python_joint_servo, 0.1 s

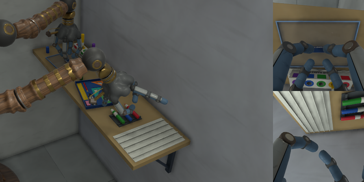R joints 43 6 -38 111 1 -78 -44, 720 -328 930, 61 -8 -79, 62 66 41, 10, tips 0 -15 163, 146 0 158, 0 15 163, -146 0 158. L joints -46 37 82 90 -37 -95 -70, 647 307 820, 0 0 -100, -85 53 0, 37, tips 0 29 178, 28 0 179, 0 -28 179, -28 0 179. Torso joints 475. Camera 152 -1278 1770, 42 70 -57, 89 -44 11
right.servo_j([0.757, 0.106, -0.667, 1.943, 0.025, -1.361, -0.768])
right.gripper.move(0.010)
right.move_thumb(0.000, -0.015, 0.163)
right.move_index(0.146, 0.000, 0.158)
right.move_middle(0.000, 0.015, 0.163)
right.move_ring(-0.146, 0.000, 0.158)
left.servo_j([-0.799, 0.652, 1.430, 1.578, -0.644, -1.660, -1.223])
left.gripper.move(0.037)
left.move_thumb(0.000, 0.029, 0.178)
left.move_index(0.028, 0.000, 0.179)
left.move_middle(0.000, -0.028, 0.179)
left.move_ring(-0.028, 0.000, 0.179)
torso.move(0.475)

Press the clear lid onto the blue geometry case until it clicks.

right.move_thumb(0.000, -0.014, 0.162)
right.move_middle(0.000, 0.014, 0.163)
right.move_ring(-0.146, 0.000, 0.157)
left.servo_j([-0.795, 0.639, 1.431, 1.551, -0.631, -1.636, -1.219])
